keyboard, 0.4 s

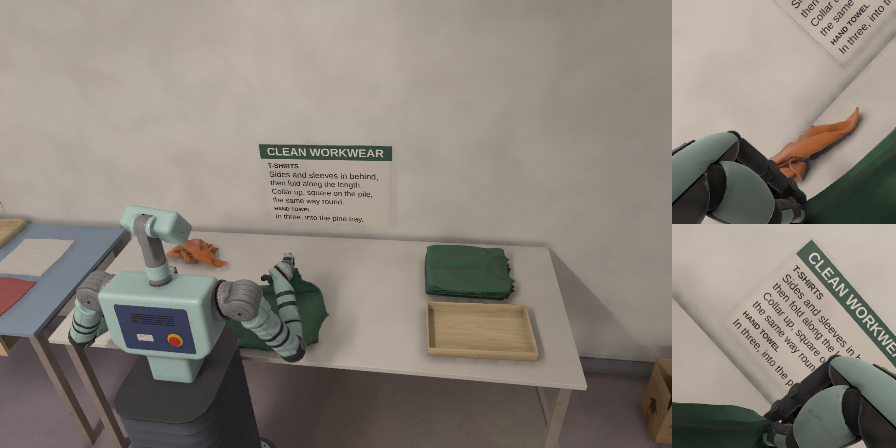R -264 1300 1672, 7 87 49, 11 -50 86, 0, tips 12 31 105, 18 41 105, 3 41 105. L -752 1367 1706, 6 88 46, -12 47 -88, 0, tips 11 -31 105, 18 -38 104, 3 -39 105. Base. Camera 1449, -3 55 83, 100 6 0

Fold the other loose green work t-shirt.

L> d1 w8 B -5 0 0.0
